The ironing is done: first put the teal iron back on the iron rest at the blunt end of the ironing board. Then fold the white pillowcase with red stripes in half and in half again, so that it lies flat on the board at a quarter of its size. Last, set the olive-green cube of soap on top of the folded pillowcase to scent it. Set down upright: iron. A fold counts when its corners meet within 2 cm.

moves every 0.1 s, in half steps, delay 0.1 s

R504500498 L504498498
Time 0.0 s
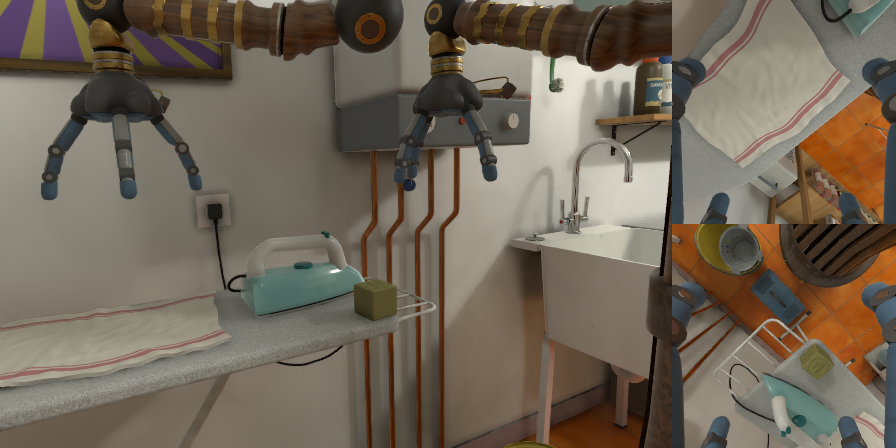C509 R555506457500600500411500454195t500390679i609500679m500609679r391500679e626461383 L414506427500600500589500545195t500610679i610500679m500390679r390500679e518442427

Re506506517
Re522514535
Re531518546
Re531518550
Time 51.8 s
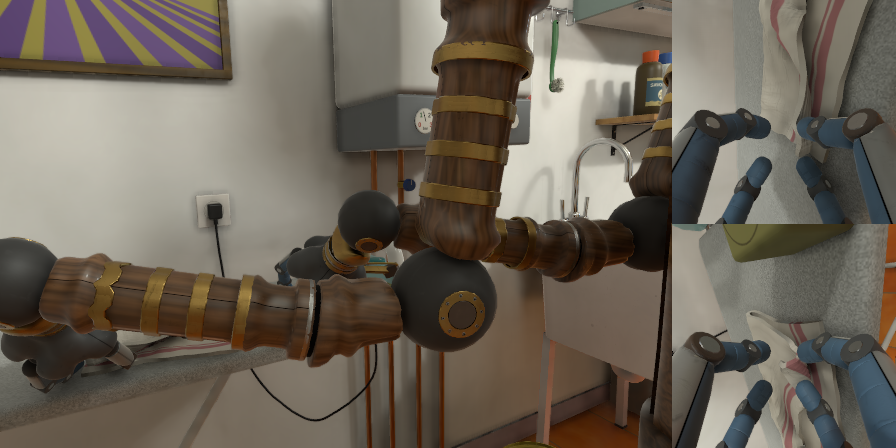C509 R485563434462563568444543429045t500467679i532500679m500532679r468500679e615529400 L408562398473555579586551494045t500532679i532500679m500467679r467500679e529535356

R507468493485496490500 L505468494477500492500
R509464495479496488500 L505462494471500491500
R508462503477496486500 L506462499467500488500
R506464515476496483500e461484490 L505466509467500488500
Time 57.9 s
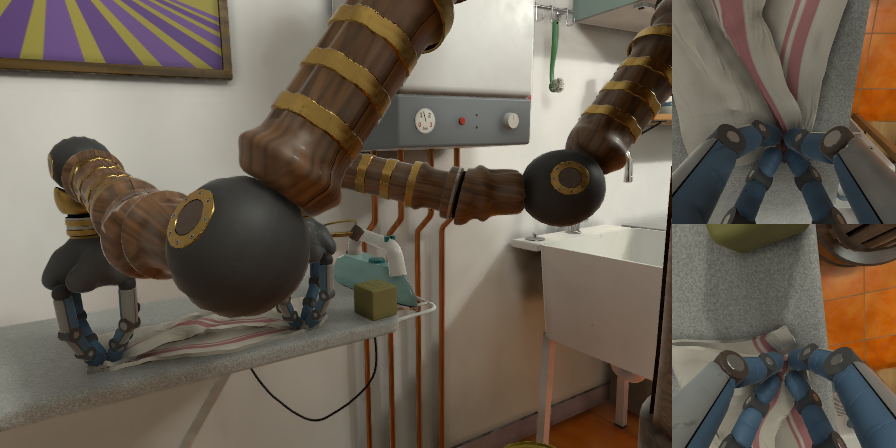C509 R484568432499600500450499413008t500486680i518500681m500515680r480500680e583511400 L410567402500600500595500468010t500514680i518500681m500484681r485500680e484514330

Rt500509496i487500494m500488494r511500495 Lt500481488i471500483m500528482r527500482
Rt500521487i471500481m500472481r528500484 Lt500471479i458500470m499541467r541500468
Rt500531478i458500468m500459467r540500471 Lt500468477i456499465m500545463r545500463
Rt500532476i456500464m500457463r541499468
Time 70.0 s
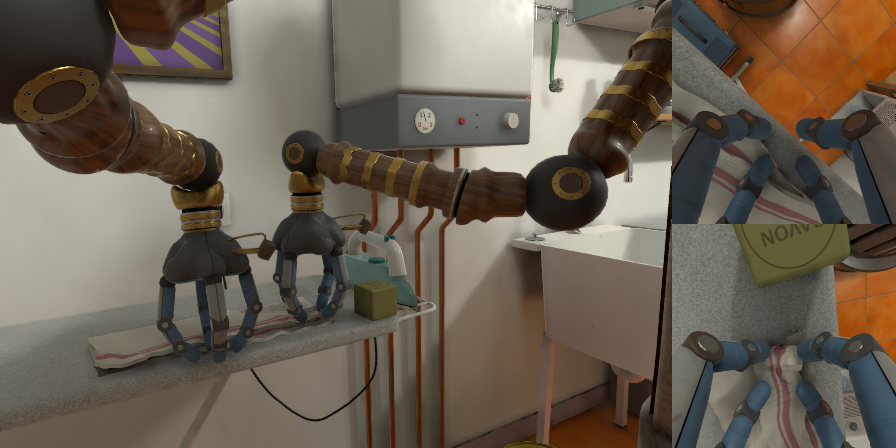C509 R488566438500600500450500413046t500467679i532500679m500533679r467500679e584513402 L452568404506599488544487411041t500531679i531500679m500470678r469500679e458477311

Rt500507497i489500496m500489495r511500496
Rt500499501i503500501m500503501r498500501 L502506496
Rt500496502i506500503r494500503 L502498496498498500500m498488505
R502496500 L502490496498494500500
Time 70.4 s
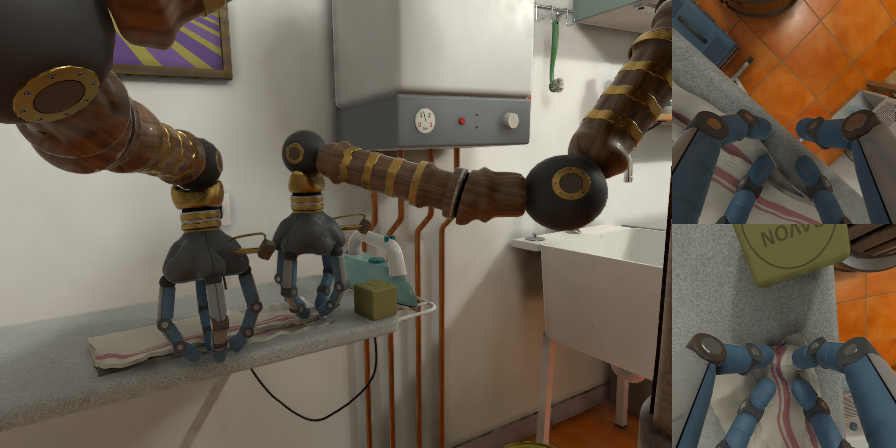C509 R488566438500600500450500413037t500471677i527500677m500527677r473500677e584513402 L452568404506599488544487411041t500531679i531500679m500470679r469500679e458477311

R502482500502500500500 L502482498498490502500
R502466498504500502500 L502474500500490502500
R504456498504500504500i501500500 L502470500502490502500m500499500
R508450501506500505500 L504470498502490502500m501507497
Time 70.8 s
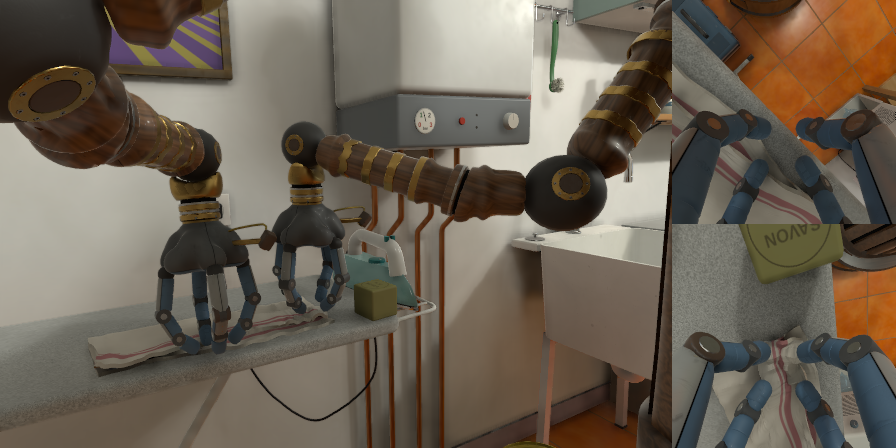C509 R488561438498600501450500413045t500468679i531500679m500532678r468500679e584513401 L452564404506599489550487414052t500531679i531500679m498459683r469500679e458477310

R514448505506500503500 L506472501500490502500m502509496e492484499
R521448514506500503500 L508476503500490500500m502508497e486476503
R535444530508500505500 L509480507502488500500m501504498e485478504
R550438541509500507500 L515482512502488502500e487484507
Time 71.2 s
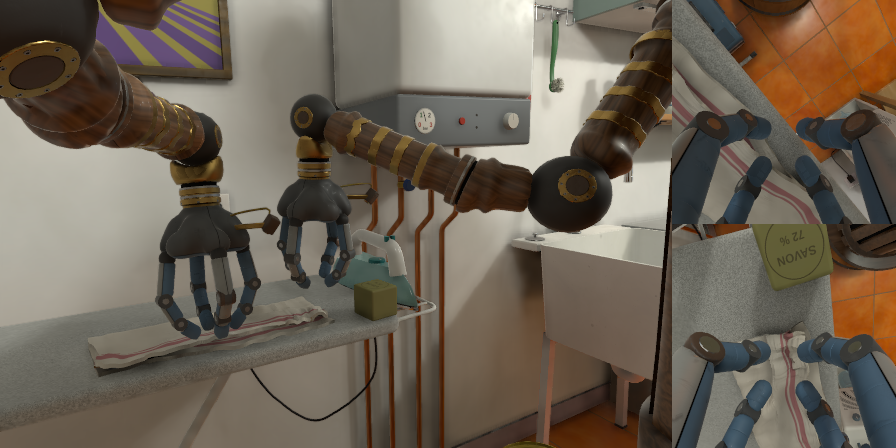C509 R491549441495600506450503413045t500468679i532500679m500532678r468500679e586514401 L453558405506599490557488419043t500531679i531500679m500468680r469500679e457474309

R557432548509500507500e513508495 L524486523502484502500e492500515
R561430549510500505500e500492464 L535490532502482502500
R565438547510500505500e495488449 L540492538502480502500
R568446545510500505500e502494458 L542492541504478504500
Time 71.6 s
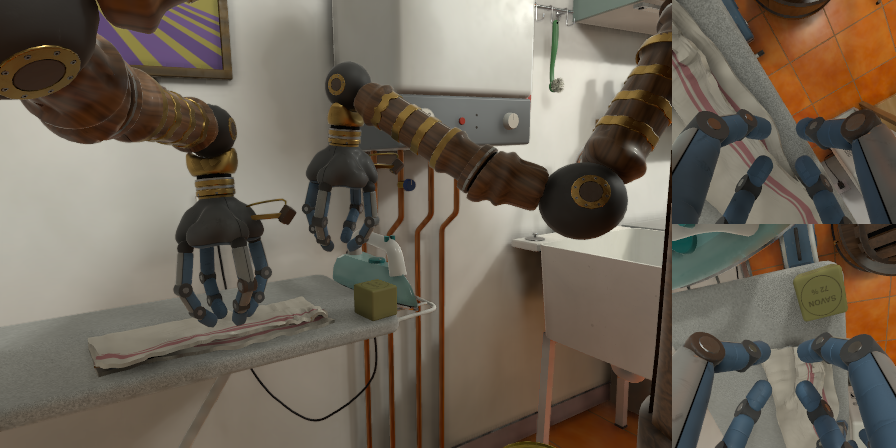C509 R503535452489599512450505414045t500468679i532500679m500532678r468500679e589516398 L458556410505600492567490426042t500531679i531500679m500469679r469500679e455473312

R573460548513500507500e526514485 L544494543504478504500
R581470549517500510500e553534508 L542494541504478502500
R589484548519502512500e576548522 L544494543504478502500
R594492546519502512500e591552532 L544492543502478504500
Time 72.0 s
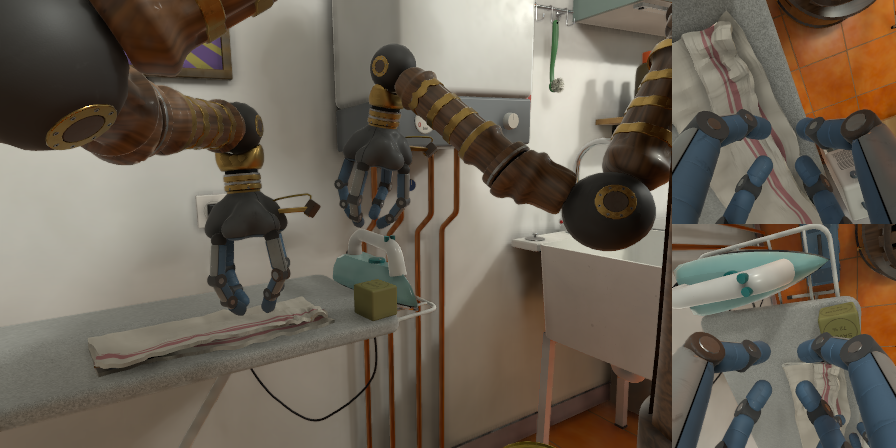C509 R519526463481596523449510414045t500468679i532500679m500532678r468500679e596520395 L467555420504600495579494439042t500531679i531500679m500469679r469500679e456481319

R592498544519500512500e602550541 L544494539502478504500
R586500541517500512500e607546550 L540494538504480502500
R575504534515500510500e603536553 L533494532504484502500e499514532
R561506529511500507500e593526550 L528496525502486502500e483492530
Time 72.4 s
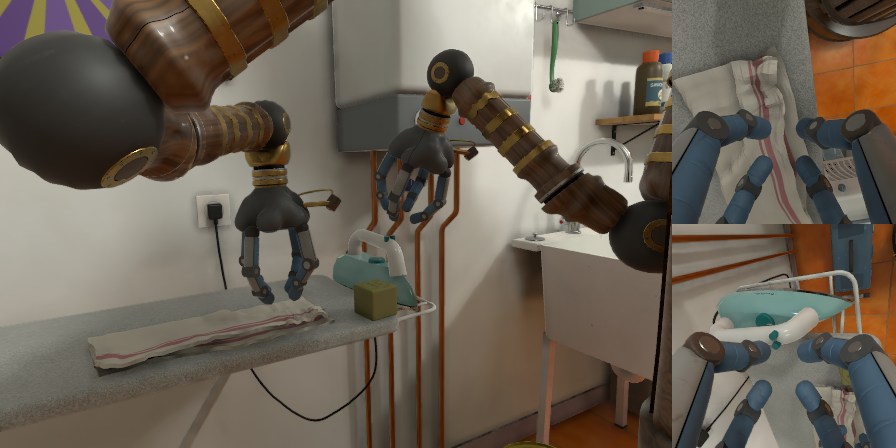C509 R538526473472589535448517416045t500468679i532500679m500532678r468500679e620531404 L476553429503600497588497452042t500531679i531500679m500469679r469500679e458488327

R554508526509500507500 L526496523502488502500e483488528
R554510526509500507500 L524496523502488502500e493502525
R556512524509500507500e610506578 L524496521502488500500
R556516524509500507500e610498562 L524496519502490500500
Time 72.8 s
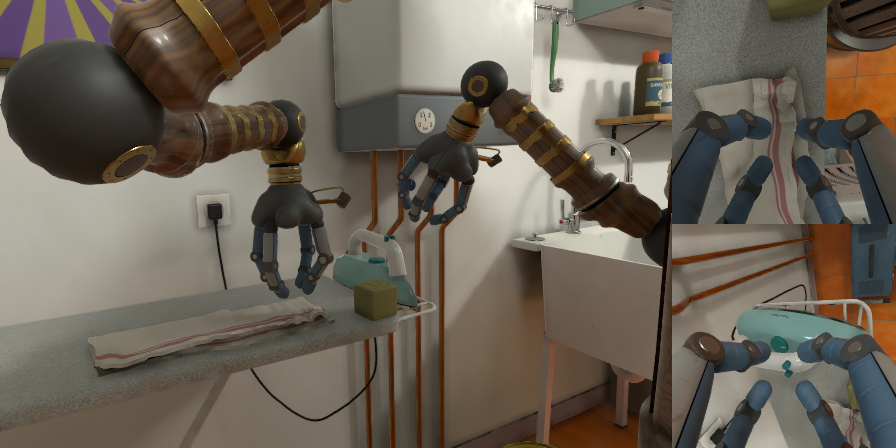C509 R549527479467584543447521418045t500468679i532500679m500532678r468500679e643536419 L481553434501600498592498461042t500531679i531500679m500469679r469500679e455487334

R552520522507500507500e600492541 L520496516502492502500
R542516517506500505500e580490523 L517496514502492502500
R531510511504500504500e553492508 L511498509
R516506504e524496499 L506498503500498500500
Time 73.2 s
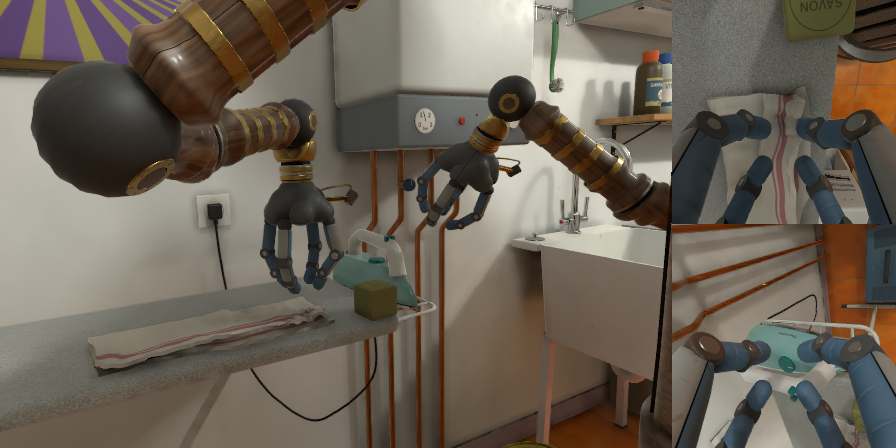C509 R559531483464580547445523419045t500468679i532500679m500532678r468500679e666534430 L484552438500600500595500467042t500531679i531500679m500469679r469500679e456490338

hold
hold
hold
L508514501500496500500
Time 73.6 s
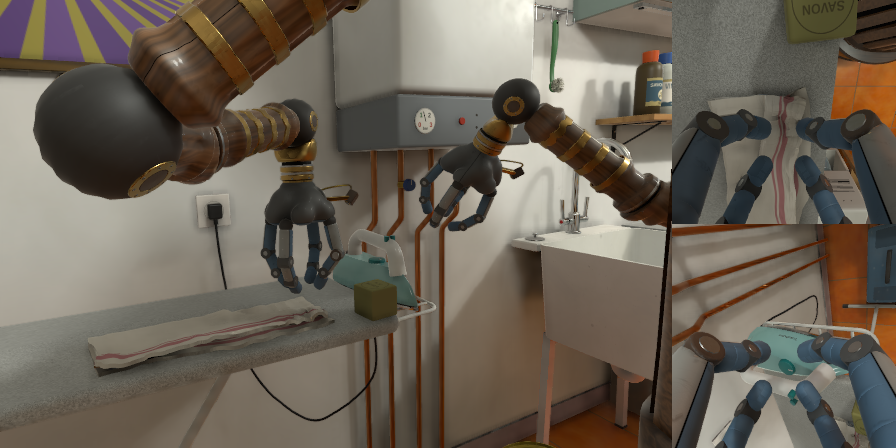C509 R560532484463580548445523419045t500468679i532500679m500532678r468500679e669534429 L484552438501600500595499468042t500531679i531500679m500469679r469500679e457491339

R504498500 L516530504500490500500
L520542504500486502500
L520544502500486502500
L514538501502488500500
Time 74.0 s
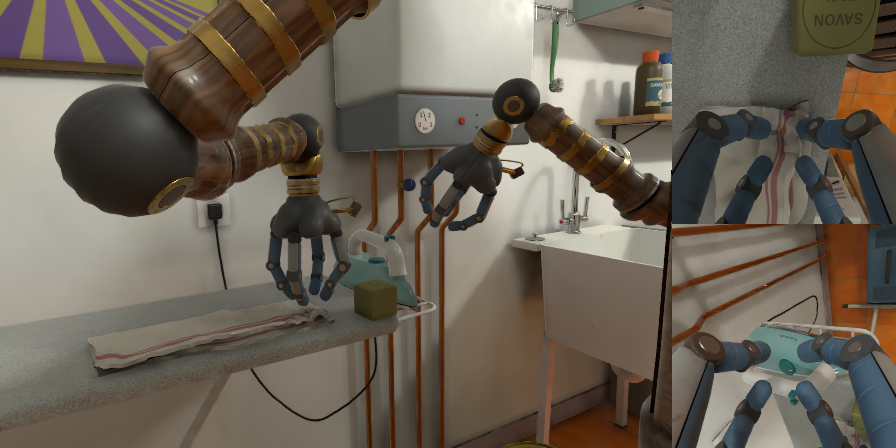C509 R560532484463580547445523419045t500468679i532500679m500532678r468500679e669534429 L487560439500600499597500475042t500531679i531500679m500469679r469500679e460495339

L510528501502494500500
L508520499
L504518498
L502518500
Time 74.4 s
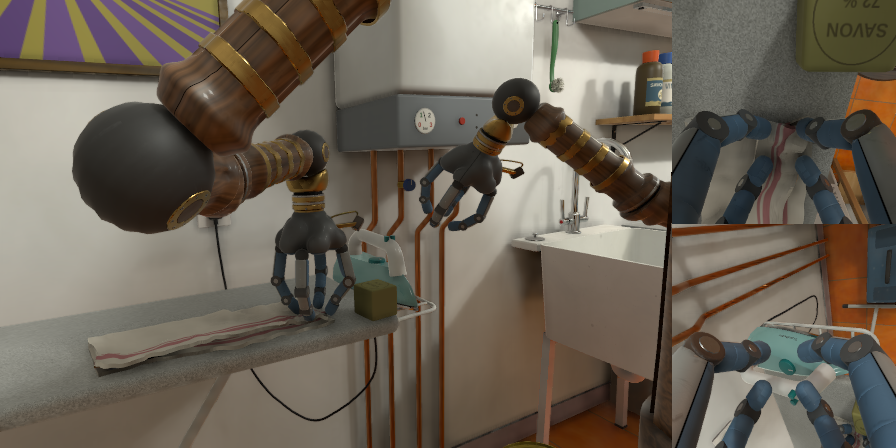C509 R560532484463580547445523419045t500468679i532500679m500532678r468500679e669534429 L489566439500600500598500479042t500531679i531500679m500469679r469500679e463498339

L504516500
L504508498
Lt500497500i498500500m501501501r503500500
Lt500495500i495500500m500503501r505500500
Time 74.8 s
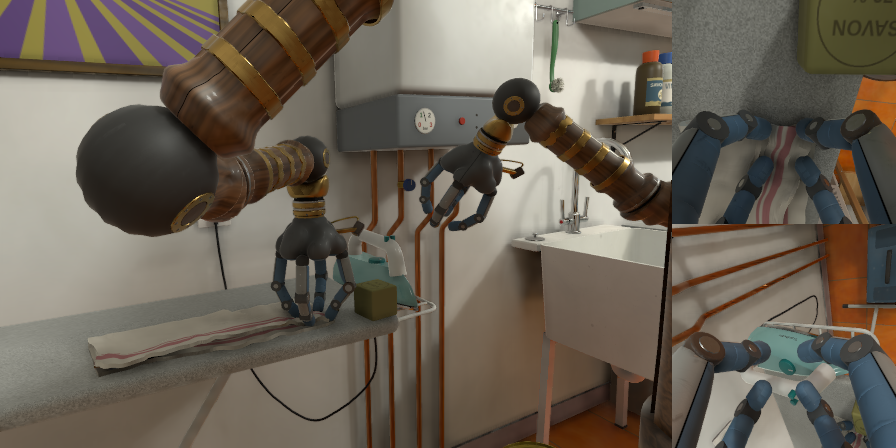C509 R560532484463580547445523419045t500468679i532500679m500532678r468500679e669534429 L489568439500600500598500479041t500530679i531500679m500470678r469500679e464499339

Lt500495500
Lt500494500i495500500m500505500r506500500
Lt500495500i495500500m500499500r506500500
L504506498t500494500i495500500r506500500
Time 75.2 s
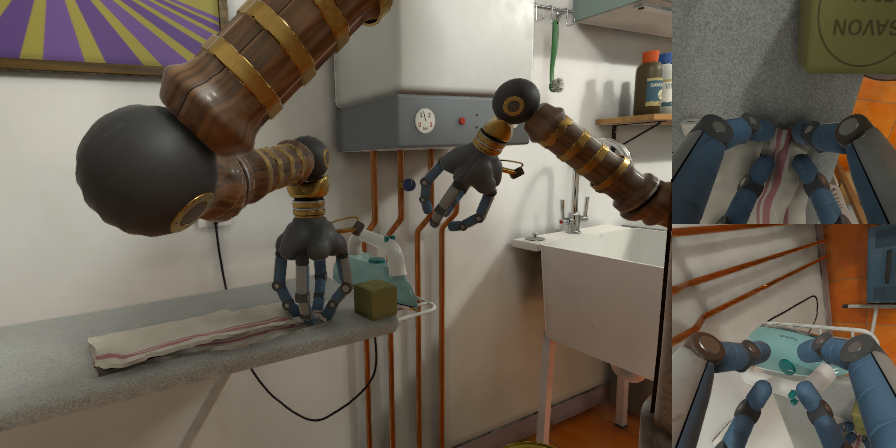C509 R560532484463580547445523419045t500468679i532500679m500532678r468500679e669534429 L489568439500600500598500479033t500524679i527500679m499472679r474500679e464499339

Lt500494500i494500500r506500500
Lt500494499i494501499r507500499
Lt500494499i493501499r507501499
Lt500494499i494501499r507501499
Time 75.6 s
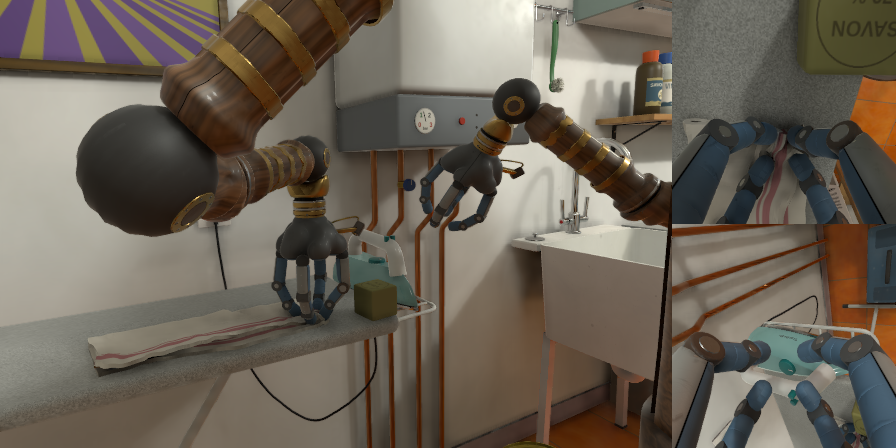C509 R560532484463580547445523419045t500468679i532500679m500532678r468500679e669534429 L489568439500600500598500479028t500518679i522499679m499471678r479499680e464499339

Lt500495500i494501500r502501499
Lt500494500i497501500
Lt500494496i491501495m501507497r511501494
Lt500482489i474501484m501524488r529501484
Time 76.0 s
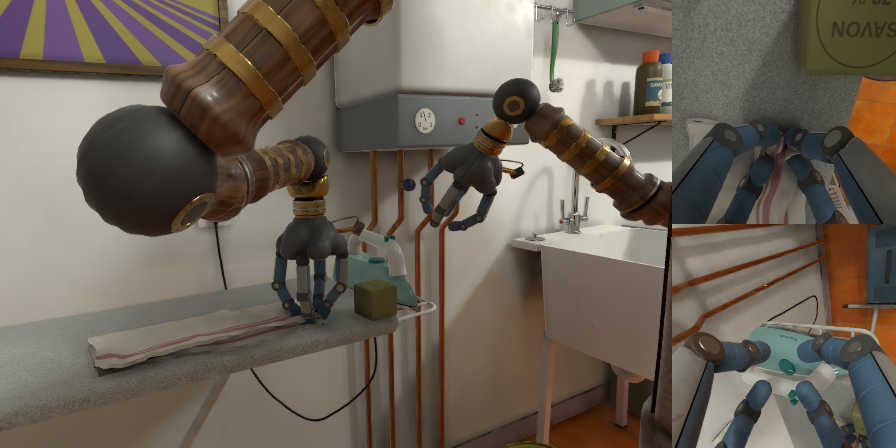C509 R560532484463580547445523419045t500468679i532500679m500532678r468500679e669534429 L489568439500600500598500479024t500514680i519499680m499470678r480499680e464499339

Lt500473480i461501471m501538477r542501471
Lt500471479i458501467m500537475r544502467
Lm501532478
Li460502468
Lm501530479
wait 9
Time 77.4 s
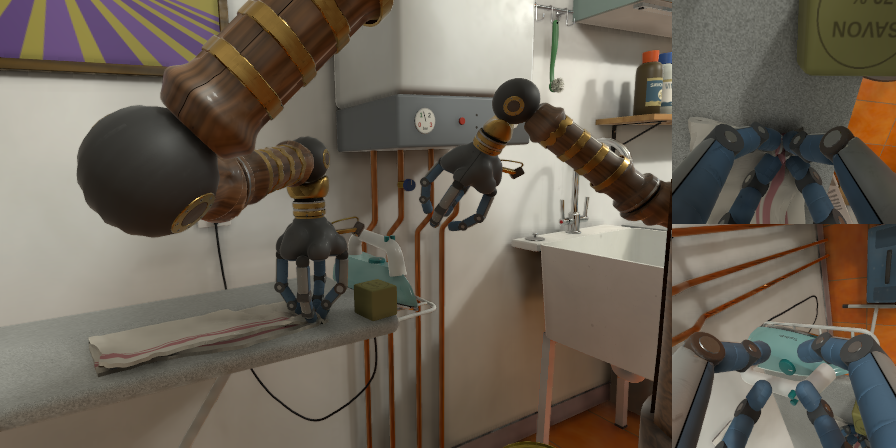C509 R560532484463580547445523419045t500468679i532500679m500532678r468500679e669534429 L489568439500600500598500479009t500511678i515498678m499482674r485498678e464499339

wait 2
L498494496e492492501
L494482495
L491472493
L491468493
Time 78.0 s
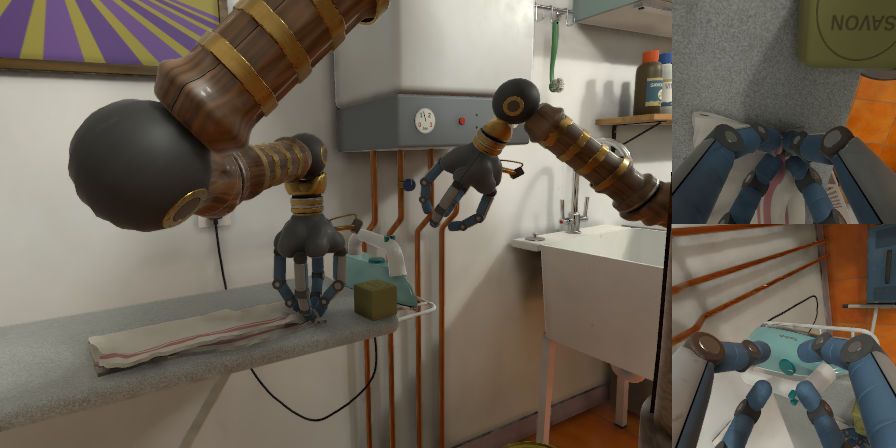C509 R560532484463580547445523419045t500468679i532500679m500532678r468500679e669534429 L488566439500600500598500479009t500511678i515498678m499482674r485498678e462498338

L492470495
L496476496
L500486496
hold
